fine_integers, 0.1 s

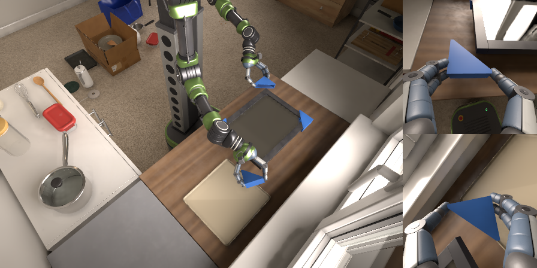R 581 -472 964, 68 -39 -62, -71 -58 -41, 71, tips 0 -44 145, 12 43 146, -12 45 147. L 353 37 948, 75 -24 -61, -31 -95 -1, 71, tips 0 44 145, 12 -45 147, -12 -44 147. Base. Camera 608 -881 1869, -30 44 -85, 83 56 0
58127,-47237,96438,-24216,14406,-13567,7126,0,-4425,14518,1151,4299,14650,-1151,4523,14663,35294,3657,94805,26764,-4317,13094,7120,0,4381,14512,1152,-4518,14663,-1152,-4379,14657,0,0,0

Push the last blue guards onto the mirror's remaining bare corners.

59445,-45826,96292,-26491,11691,-12358,5601,0,-2918,14403,1152,3149,14549,-1152,2983,14560,35304,3662,94807,26775,-4328,13099,5573,0,2925,14390,1151,-3118,14562,-1152,-3126,14555,-2,23,1
